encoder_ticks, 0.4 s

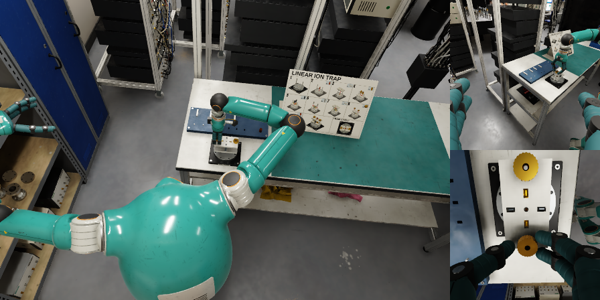R joints 80 84 -64 119 -83 87 75, 396 -295 121, 0 0 -100, -93 38 0, 24, tips 0 -21 145, 12 20 147, -12 20 147. L joints 50 70 23 93 -57 93 -113, 419 318 450, 35 -87 -34, -92 -38 2, 126, tips 0 75 145, 12 -74 147, -12 -74 147. Torso joints 477. Base. Camera -393 -2 1272, 51 -22 -83, -32 -95 5
2953,3005,1318,3400,1102,3036,2906,24,0,-21,145,12,20,147,-12,20,147,2612,2849,2315,3110,1403,3104,763,126,0,75,145,12,-74,147,-12,-74,147,477,0,0,2048

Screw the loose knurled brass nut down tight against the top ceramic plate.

2929,2998,1350,3400,1097,3048,2326,25,0,-22,145,12,20,147,-12,21,146,2612,2849,2315,3110,1403,3104,763,126,0,75,145,12,-74,147,-12,-74,147,477,0,0,2048
